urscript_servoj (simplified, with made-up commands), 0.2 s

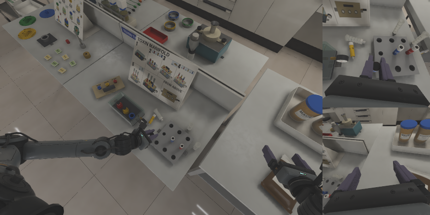R joints 94 81 -122 128 -9 -35 -86, 512 -307 279, 80 17 -58, 21 -98 0, 94. L joints -3 55 -51 121 7 -39 -135, 394 178 85, 66 -29 -69, -40 -92 0, 21. Torso joints 763. Base. Head 29 63. Camera 215 31 836, 40 22 -89, 49 -87 0
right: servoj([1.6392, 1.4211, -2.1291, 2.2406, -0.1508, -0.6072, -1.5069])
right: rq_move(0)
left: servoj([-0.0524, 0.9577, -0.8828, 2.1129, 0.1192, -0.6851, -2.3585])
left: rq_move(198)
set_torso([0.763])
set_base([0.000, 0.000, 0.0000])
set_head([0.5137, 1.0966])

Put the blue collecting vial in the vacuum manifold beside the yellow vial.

left: servoj([-0.0608, 1.0706, -0.8144, 2.1434, 0.0696, -0.6749, -2.2109])
left: rq_move(211)
set_head([0.5155, 1.0971])
